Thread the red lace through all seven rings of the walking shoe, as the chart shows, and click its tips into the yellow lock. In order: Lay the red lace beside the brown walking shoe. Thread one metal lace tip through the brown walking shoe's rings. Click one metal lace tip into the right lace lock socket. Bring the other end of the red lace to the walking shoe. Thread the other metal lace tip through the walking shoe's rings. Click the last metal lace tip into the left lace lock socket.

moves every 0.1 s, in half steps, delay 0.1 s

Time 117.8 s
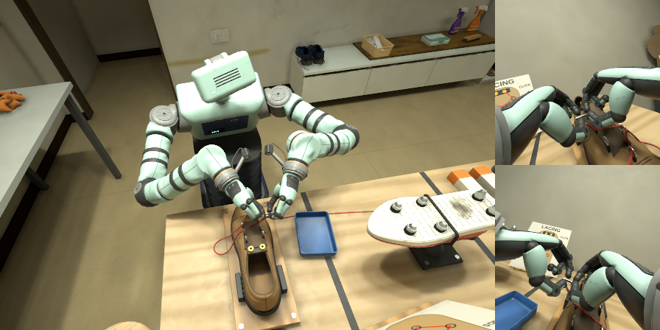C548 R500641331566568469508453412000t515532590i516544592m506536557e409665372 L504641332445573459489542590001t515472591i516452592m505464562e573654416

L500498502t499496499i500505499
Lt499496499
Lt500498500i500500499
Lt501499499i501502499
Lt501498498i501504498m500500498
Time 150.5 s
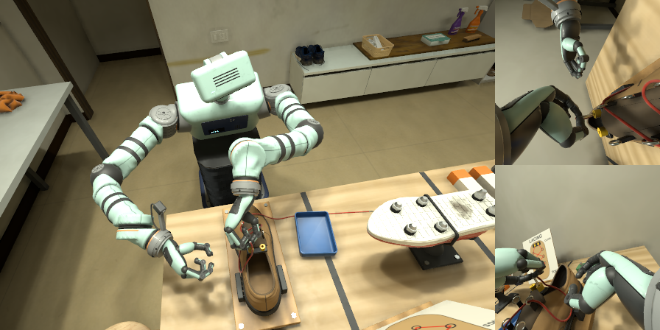C548 R471643306594531516519493402006t515526591i515553592m505537562e379651376 L493637310546569444571510570000t515470590i516457592m506463556e536633400

L501506502
L501506502
L501506504
hold
hold
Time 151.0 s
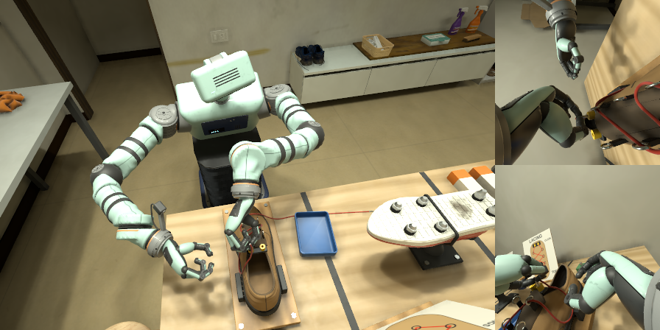C548 R471644306594531516519493402006t515526591i515553592m505537562e379651376 L493639310546569444571510570000t515470590i516457592m506463556e537635399

hold
Lt500495498i500504497
Lt501493497i501506496m500500499
Lm500500498
L503500503
L501502502i501507496m500500498
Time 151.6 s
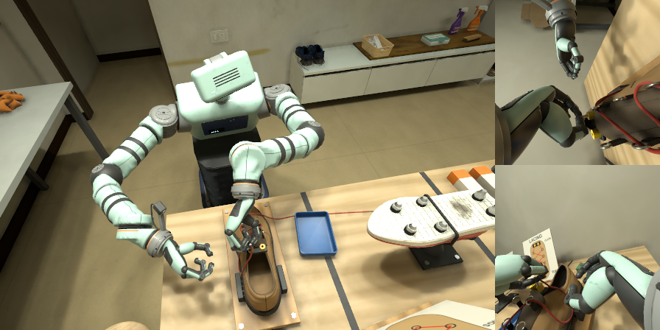C548 R471644306594531516519493402006t515526591i515553592m505537562e379651376 L493639310546569444571510570000t515469590i517457591m506463555e537635399

L501504504t501493497
L501506504
R501496502 L501508502t502491496i501509495m500500499
L501510502t502490495i501510494
L502512500t503488494i502511492
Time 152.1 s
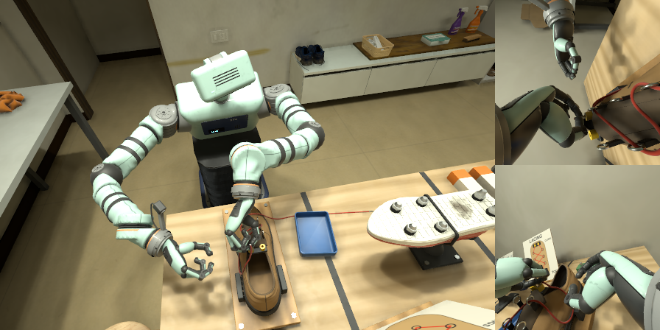C548 R471643306594531516519493402006t515526591i515553592m505537562e379651376 L493640310546569444571510570000t513469590i516457591m506463553e538636399

L504512501t504487493i503513491
Lt504486492i503514489
hold
L502502500
R501496502 L502498500
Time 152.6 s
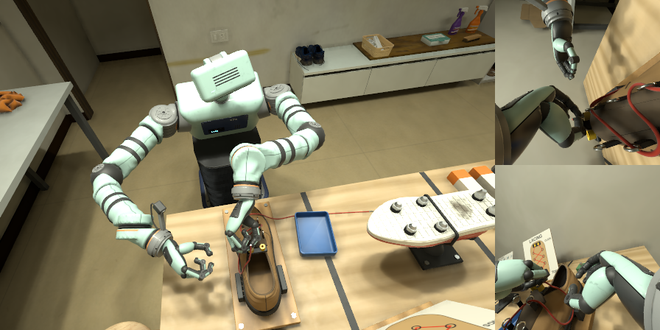C548 R471643306594531516519493402006t515526591i515553592m505537562e379651376 L493641310546569444571510570000t512468589i516457592m506463553e538637399

hold
hold
L501498502
hold
hold
hold
L501496502
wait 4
Lt504488493i503512491m500500501
Lt503496497i501502496m500501504
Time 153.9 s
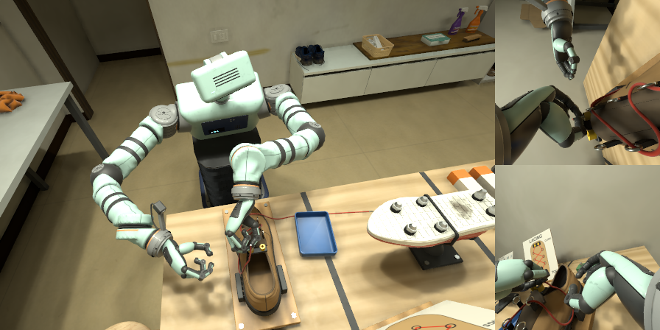C548 R471643306594531516519493402006t515526591i515553592m505537562e379651376 L493641310546569444571510570000t513468590i516457592m506463553e538636399

Lt502504500i499492499m500501506
L501498504t501507501i498489500m499500508
Lt501508502i498488502
Lt500505501i499494501m500500502
Lt500502500m500500502
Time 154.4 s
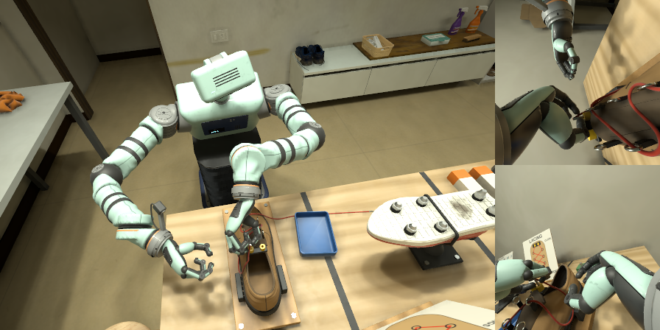C548 R471643306594531516519493402006t515526591i515553592m505537562e379651376 L493641310546569444571510570006t514474590i515448591m505463561e538636399

Li500501500m500500501
Lt500499500
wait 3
L501496502
hold
L499488504
L498480510
L492468516
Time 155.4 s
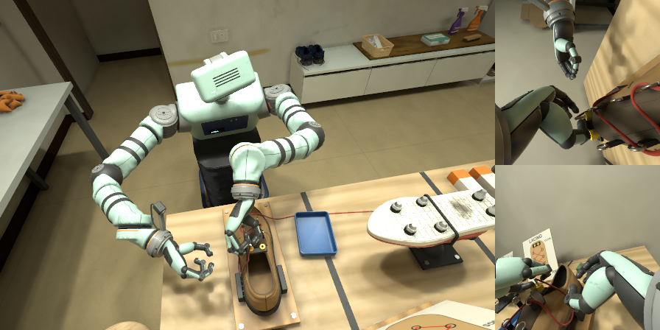C548 R471643305594531516519493402006t515526591i515553592m505537562e379651376 L493640310546569444571510570007t514475590i515446592m505463562e538636399

L486456521
L493454529504494507500
L505460536510486519500
L523472541513480530500
L537482542517474537500
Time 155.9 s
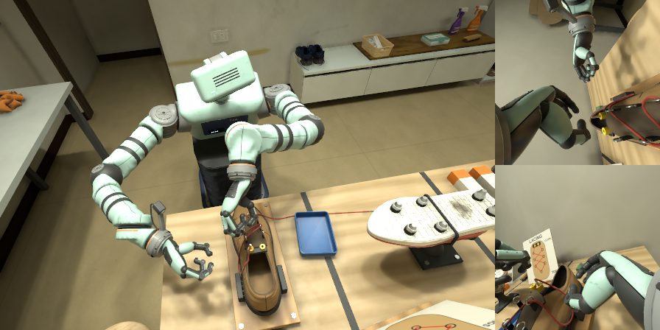C548 R471643306594530516519493402006t515526591i515553592m505537562e379651376 L492630317542576451564513575007t514475590i515446592m505463562e537630401

L540486543520470542500
L542486544522470543500
L542488544522470543500
L542488544522470543500
L545488542522470545500
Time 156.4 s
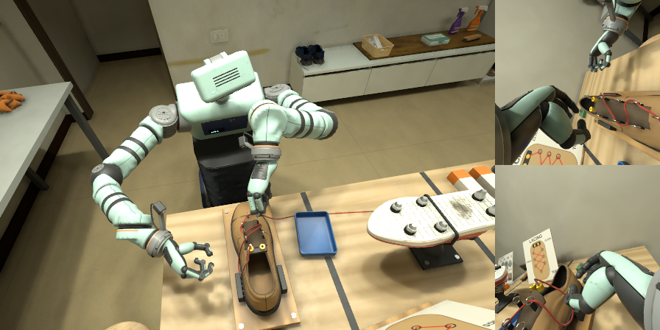C548 R471643306594531516519493402006t515526591i515553592m505537562e379651376 L502628329517595476534517592007t514475590i515446592m505463562e547628404

L545490542522468543500
L551504542520474534500
L561522543514482518500
L573536539509488506500
L579544539506490500500
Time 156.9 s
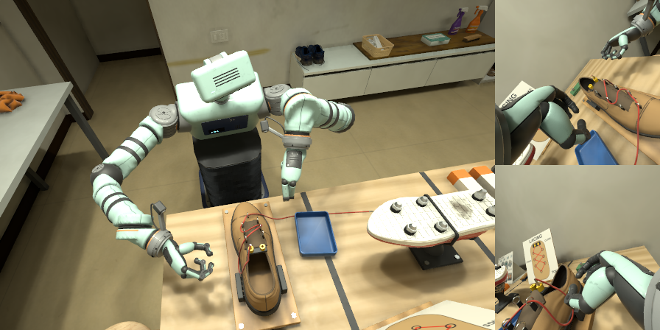C548 R471643306594531516519493402006t515526591i515553592m505537562e379651376 L516630341493599492508508599007t514475590i515446592m505463562e562629412

L579548537507492496500
L579550537508494494500
L579552537506494493500
L579550537505492495500
L578550534507492496500
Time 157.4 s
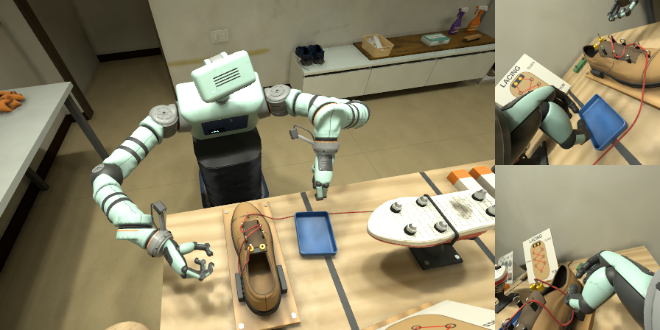C548 R471643306594531516519493402006t515526591i515553592m505537562e379651376 L538645351497600496500504600007t514475590i515446592m505463562e579636426

L576550532507494496500
L577554520
L576560501
L574562492500500498500
L571562489
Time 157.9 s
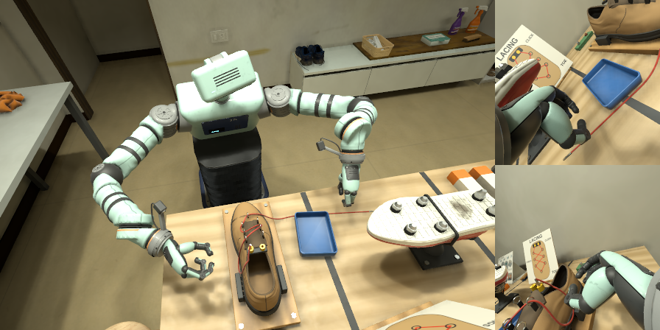C548 R471643306594531516519493402006t515526591i515553592m505537562e379651376 L560661355499600500497500600007t514475590i515446592m505463562e589643440

L556552492
L534542496
L515524498
hold
L500498502
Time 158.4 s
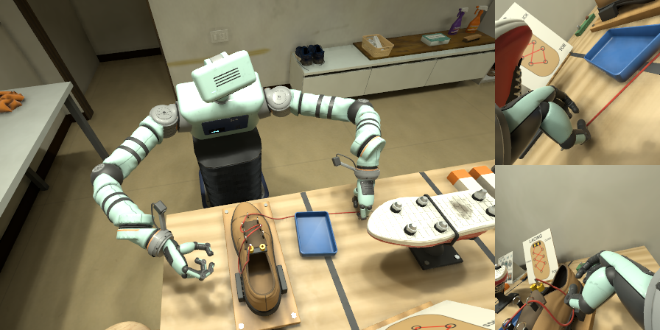C548 R472643306594531516519493402006t515526591i515553592m505537562e379651376 L571673353499600500497500600007t514475590i515446592m505463562e592649445

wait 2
L498496501
hold
L496496499
hold
L498496501
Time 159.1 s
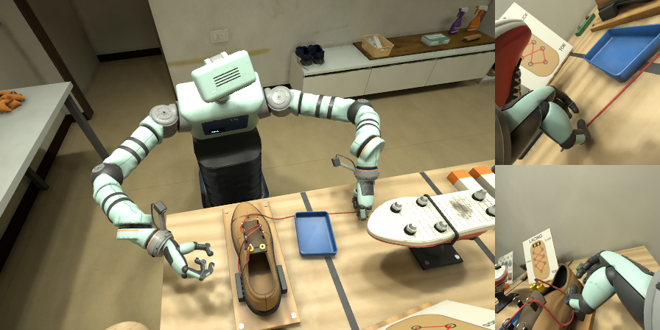C548 R471643306594531516519493402006t515526591i515553592m505537562e379651376 L570673353499600500497500600007t514475590i515446592m505463562e592649445

hold
hold
L498510510500498498500t500499500i500501500e500498500
L496520515t500499499i500503499
L497520512t500499500i500501500
L499516506t500499499i500503499
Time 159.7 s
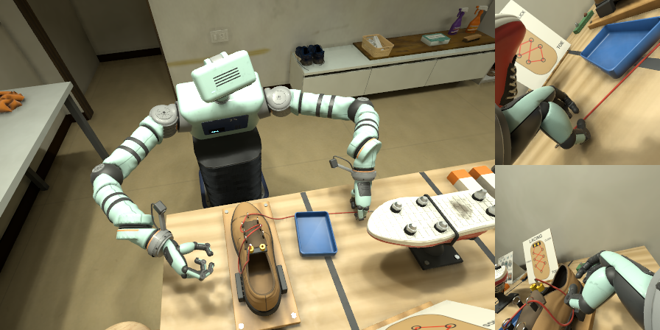C548 R471643306594531516519493402006t515526591i515553592m505537562e379651376 L570676354500600500496500600007t515474590i515447592m505463562e592648446

L499508504t501495498i501505497m500500498
L500500502t500501500i500501500m501500500
Lt500501501i500498501m500500501
Li499496503
Lt500499501i500500502
L498500501t500496500i500503501
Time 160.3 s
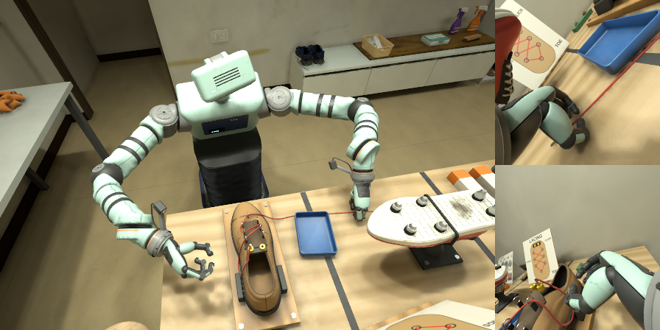C548 R471643306594531516519493402006t515526591i515553592m505537562e379651376 L570678355500600500496500600004t515473590i515449591m505463562e593649447

Lt500495501i500504501
L500502502t500496500i500504500
Lt500497500i500504501
Lt500497500i501504501
L500500502i501504500
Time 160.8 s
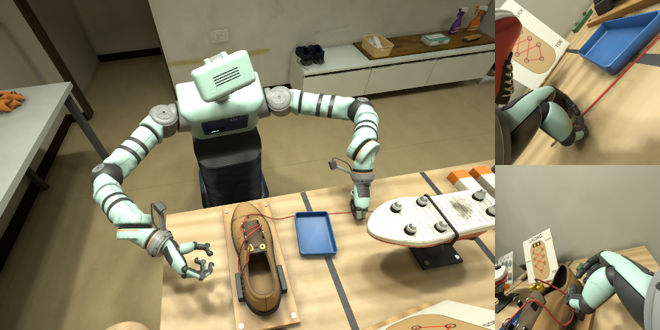C548 R471643306594531516519493402006t515526591i515553592m505537562e379651376 L570678355500600500496500600000t515468590i516453591m505463563e593649447

Lt500497500i501504500
Lt500496500i500504500
hold
Lt500499499i500501499
Lt501496498i501504498m500500498
Lt501495497i501505497m500500497
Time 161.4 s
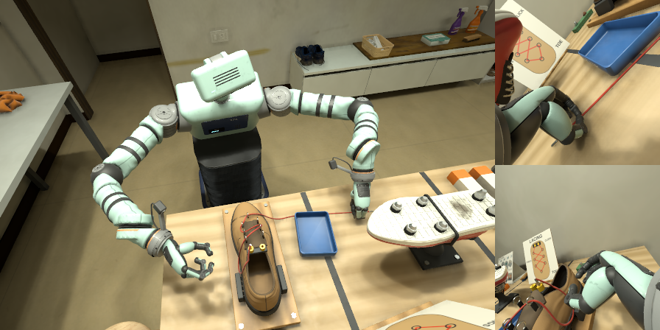C548 R471643306594531516519493402006t515526591i515553592m505537562e379651376 L570678355500600500496500600000t515466591i516456592m505463563e593649447

hold
Lm500500497
Lm500500497
hold
Lm500500497
hold
Lm500500497
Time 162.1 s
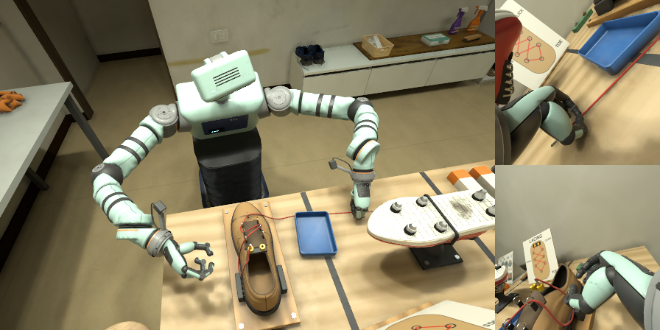C548 R471643306594531516519493402006t515526591i515553592m505537562e379651376 L570678355500600500496500600000t515466591i516456592m505463557e593649447

hold
Lm500499499
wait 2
L500490502
L500478502
L495468503
L488460505
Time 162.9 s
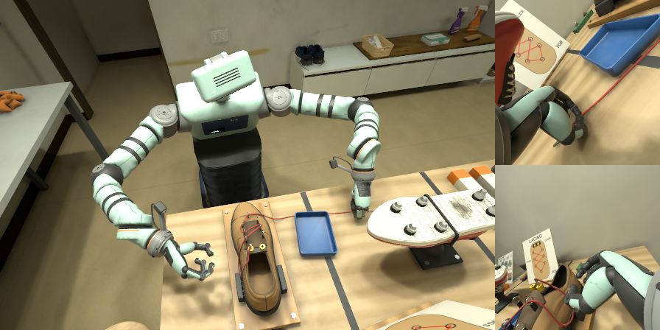C548 R472643305594531516519493402006t515526591i515553592m505537562e379651376 L570676355500600500496500600000t515466591i516456592m505462554e592648447

L477444511
L465428514
L461422515
L461428515
L475456510
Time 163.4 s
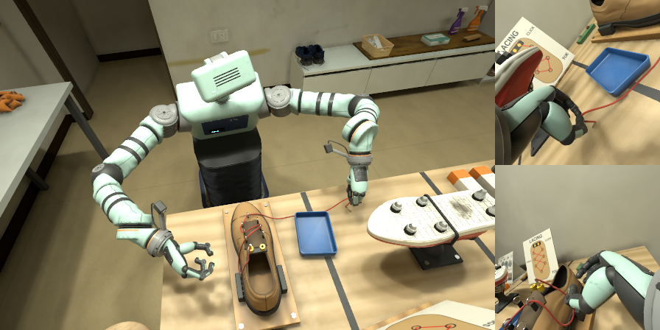C548 R471643306594531516519493402006t515526591i515553592m505537562e379651376 L563660357500600500496500600000t515466591i516456592m505462554e591642444

hold
hold
hold
L500496502
hold
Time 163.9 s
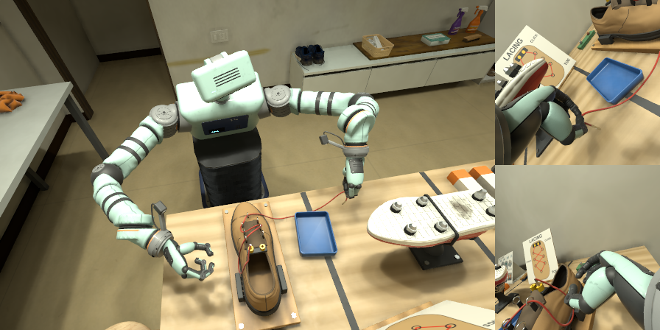C548 R471643306594531516519493402006t515526591i515553592m505537562e379651376 L560655358500600500496500600000t515466591i516456592m505462554e590640443

hold
hold
hold
hold
hold
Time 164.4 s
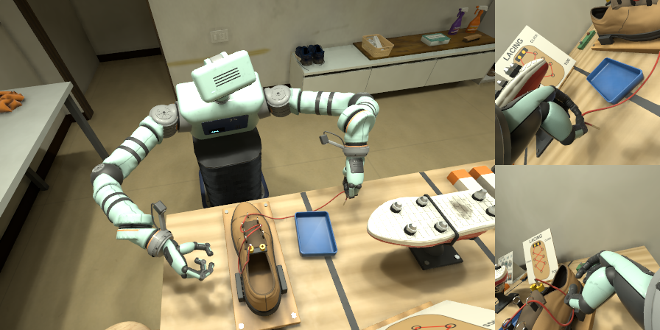C548 R471643306594531516519493402006t515526591i515553592m505537562e379651376 L560655358500600500496500600000t515466591i516456592m505462554e590640443

hold
hold
hold
hold
hold
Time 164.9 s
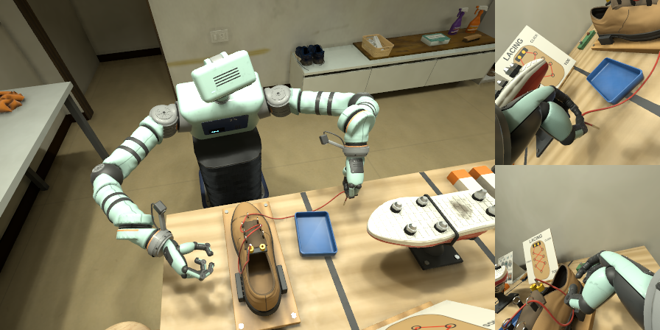C548 R471643306594531516519493402006t515526591i515553592m505537562e379651376 L560655358500600500496500600000t515466591i516456592m505462554e590640443

hold
L500496502
hold
hold
hold
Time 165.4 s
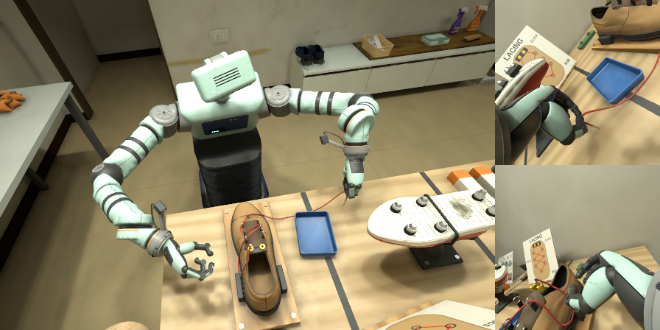C548 R471643306594531516519493402006t515526591i515553592m505537562e379651376 L560655358500600500496500600000t515466591i516456592m505462554e590640443

hold
hold
hold
hold
hold
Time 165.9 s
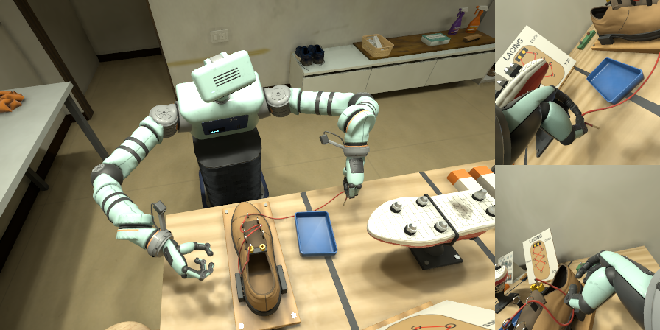C548 R471643306594531516519493402006t515526591i515553592m505537562e379651376 L560655358500600500496500600000t515466591i516456592m505462554e590640443

hold
hold
hold
hold
hold
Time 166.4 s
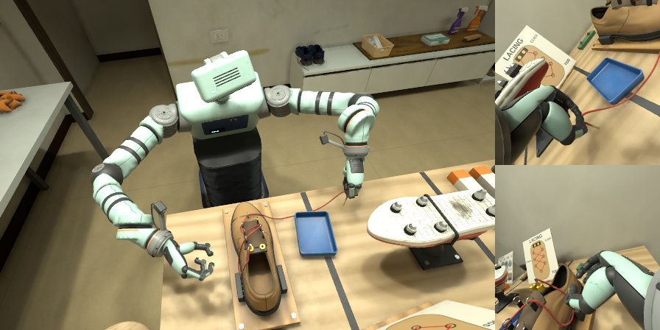C548 R471643306594531516519493402006t515526591i515553592m505537562e379651376 L560655358500600500496500600000t515466591i516456592m505462554e590640443

hold
hold
hold
hold
hold
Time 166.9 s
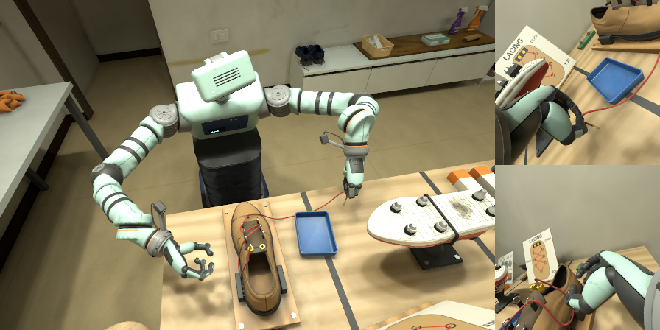C548 R471643306594531516519493402006t515526591i515553592m505537562e379651376 L560655358500600500496500600000t515466591i516456592m505462554e590640443

hold
R497496505 L493494502498500501500
R489498518503504497500 L462478503494494507500
R479502532504508493500 L427460502490490514500
R473500541502508492500 L409450499487490517500
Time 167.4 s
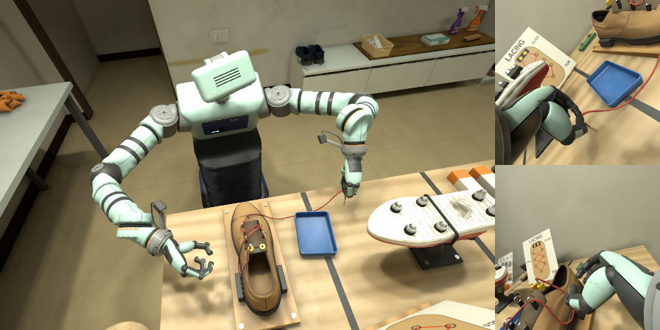C548 R471644307594530515517494402006t515526591i515553592m505537562e377650377 L557654358498600498494502600000t515466591i516456592m505462554e589640442

R475500541502508492500 L409450499485490517500
R477502540502510492500 L411454500485488517500
R477504540502510492500 L412456498487488519500
R477504540504508493500 L410462496485488519500
R479502542504506493500 L411470494485488519500
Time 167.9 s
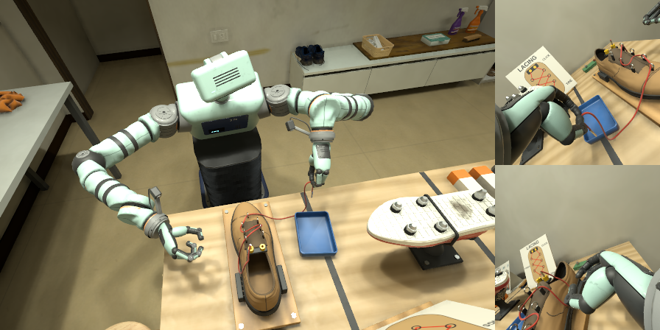C548 R464645317597522506507494400006t515526591i515553592m505537562e363643386 L532641357482597485482512598000t515466591i516456592m505462554e584635433

R482504545504506491500 L409474491484488521500
R483506543504508491500 L409476491484488521500
R479504540502510492500 L409476491482488520500
R477502542502510492500 L409478491485488519500
R477502540502508490500 L416484489488490515500
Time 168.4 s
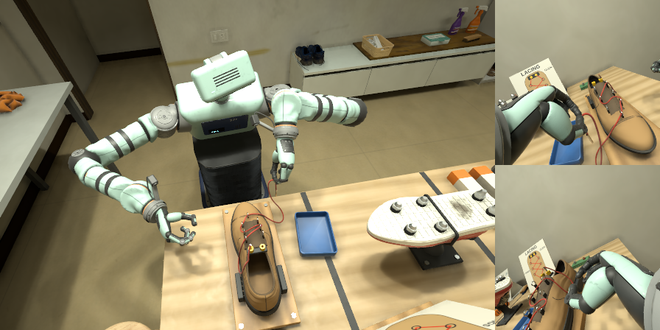C548 R458646327599514499499498400006t515526591i515553592m505537562e354650393 L506634353468589468467521592000t515466591i516456592m505462554e573631421

R480502538502508490500e480528522 L425492485491494512500
R488504538504506493500e485526517 L432498483492496508500
R499506537501504494500e496538509 L437500482494496507500
R511510536e506548500 L437500480494496507500
R519510532e512544493 L437500482494496507500
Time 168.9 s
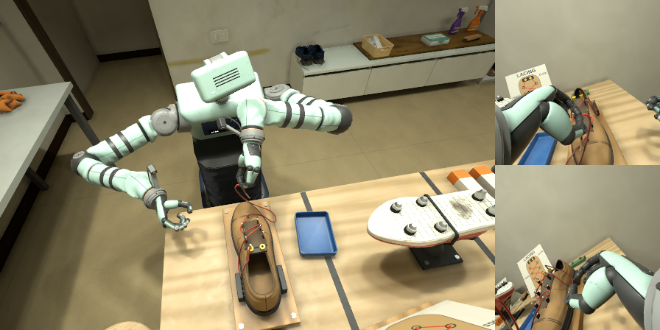C548 R453648337599507491491500400006t515526591i515553592m505537562e349659399 L484633348462583459459524588000t515466591i516456592m505462554e558628410

R514504518500500500500e510526492 L439502482495496505500
R506498508e505508495 L440502483495498505500
L450498487
L461498490
L465500491
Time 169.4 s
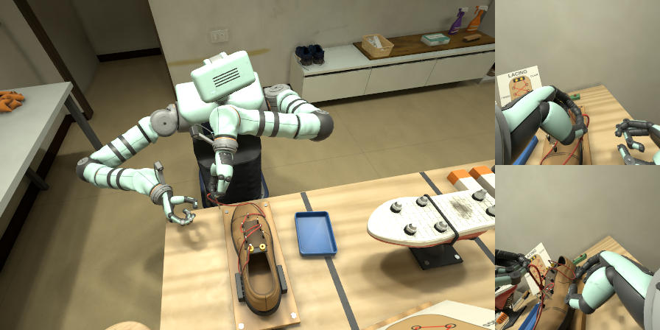C548 R456650341599507491491500400006t515526591i515553592m505537562e350665398 L467634342459579455455526586000t515466591i516456592m505462554e543628403

L467500492
L480498497
hold
hold
hold
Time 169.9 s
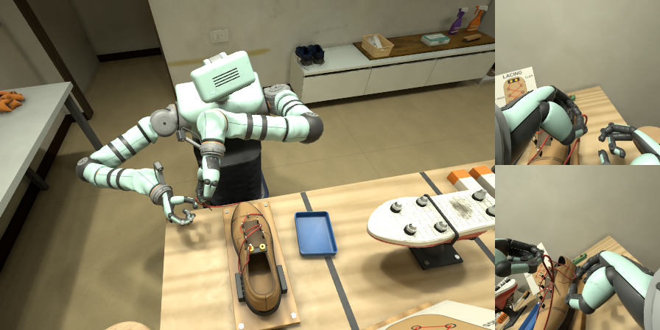C548 R456650341599507491491500400006t515526591i515553592m505537562e350665398 L460634340459579455455526586000t515466591i516456592m505462554e536628401

hold
hold
hold
hold
L503496505
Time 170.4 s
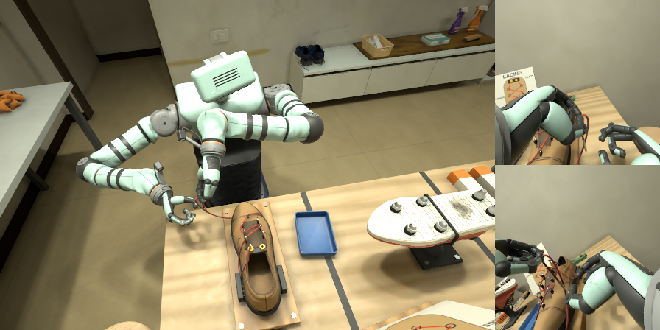C548 R456650341599507491491500400006t515526591i515553592m505537562e350665398 L461634340459579455455526586000t515466591i516456592m505462554e536628401

hold
L503496503
hold
hold
hold
